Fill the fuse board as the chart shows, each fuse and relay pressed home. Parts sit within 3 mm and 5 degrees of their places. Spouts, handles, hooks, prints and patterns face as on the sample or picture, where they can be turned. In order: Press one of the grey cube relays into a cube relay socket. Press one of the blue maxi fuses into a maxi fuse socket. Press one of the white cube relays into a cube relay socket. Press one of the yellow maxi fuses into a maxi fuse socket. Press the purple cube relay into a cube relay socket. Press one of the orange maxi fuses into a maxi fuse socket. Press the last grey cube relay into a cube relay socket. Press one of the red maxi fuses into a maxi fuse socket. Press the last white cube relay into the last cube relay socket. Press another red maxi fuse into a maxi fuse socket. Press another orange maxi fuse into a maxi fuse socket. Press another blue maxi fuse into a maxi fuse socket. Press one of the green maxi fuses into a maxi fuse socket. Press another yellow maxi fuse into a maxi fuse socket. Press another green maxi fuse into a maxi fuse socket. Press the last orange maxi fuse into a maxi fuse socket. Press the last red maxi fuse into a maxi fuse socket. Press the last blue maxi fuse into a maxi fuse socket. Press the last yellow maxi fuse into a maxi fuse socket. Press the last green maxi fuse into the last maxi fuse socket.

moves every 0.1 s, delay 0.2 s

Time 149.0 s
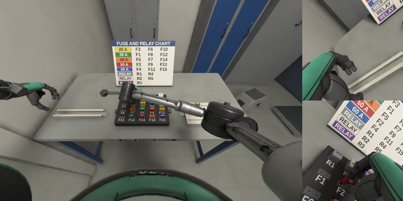C550 R473623352501600505500495600004t515536624i523556625m506555625r490542556l478542551e553577296 L388596328501600501499501400047t515485624i524422626m507422625r490460566l478461560e379569222 E500549

R501504501
R501506501
R500507500
R500506499
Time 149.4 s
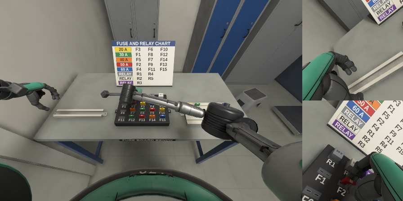C550 R473625352501600505500495600004t515536624i523555625m506555625r490543556l478542551e553578295 L388596328501600501499501400047t515485624i524422626m507422625r490460566l478461560e379569222 E500549

hold
hold
R501506500t501514495i499493497m499493496
R501510500t502523490i498489495m499489494
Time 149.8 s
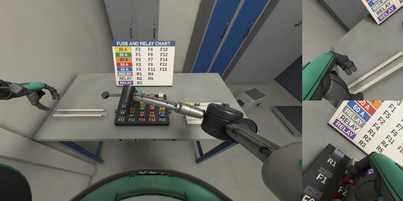C550 R473626352501600506500494600004t515536624i523555625m506555625r490543556l478542551e553578295 L388596328501600501499501400047t515485624i524422626m507422625r490460566l478461560e379569223 E500549

R501513499t503528487i497486494m499487493
R501515499
R502515500
Rt504527487
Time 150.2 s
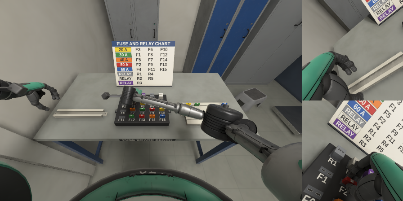C550 R473628353501600506500494600003t514537623i523555625m507555624r490543556l478542551e553579295 L388596328501600501499501400047t515485624i524422626m507422625r490460566l478461560e379569223 E500549

R501507500
R500502501
R500500501e499496503
R500498501
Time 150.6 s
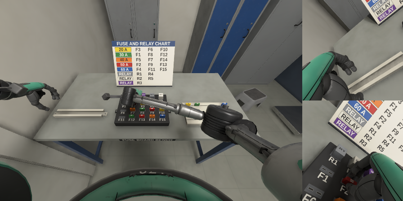C550 R473628352501600506500494600003t515537623i523555625m507555624r490543556l478542551e553579295 L388596328501600501499501400047t515485624i524422626m507422625r490460566l478461560e379569223 E500549

R500497501
hold
hold
R500499501t502515495i499493497m499493497
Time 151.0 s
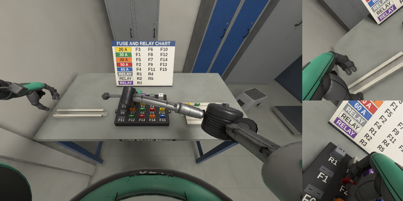C550 R473628352501600505500495600003t515537623i523555625m507555625r490543556l478542551e553578295 L388596328501600501499501400047t515485624i524422626m507422625r490460566l478461560e379569222 E500549

Rt500501500i500501500m500499500
Rt500499500m500501500
R500497500t500499500i500502500m500502500
R501491500t500499499i500502500m500502499
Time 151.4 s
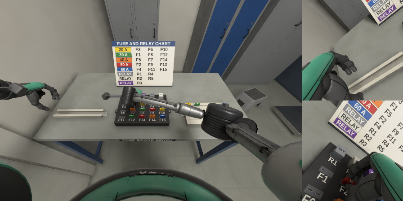C550 R473628352501600505500495600006t515535624i523556625m507556625r490543556l478542551e553578295 L388596328501600501499501400047t515485624i524422626m507422625r490460566l478461560e379569222 E500549

R505484500t500498500i500503500m500503500
R518482500t500495500i500506500m500506500r500499502l500499501
R532484499t500496501r500498506l501498505
R545491500t500498500i501504500l500499504
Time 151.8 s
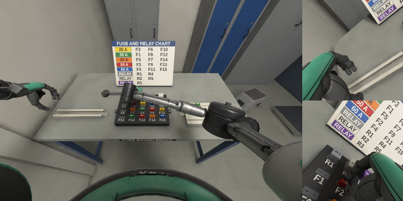C550 R475623352501600506500494600011t514533623i523559625m507559625r490543556l478542551e554577296 L388596328501600501499501400047t515485624i524422626m507422625r490460566l478461560e380569222 E500549

R552498500t501500500r500499503l500499503e547497492
R555500500r500500502l500500502e549494489
R556500501r500500502e548493485
R555500501499500500500l500500502e545492482
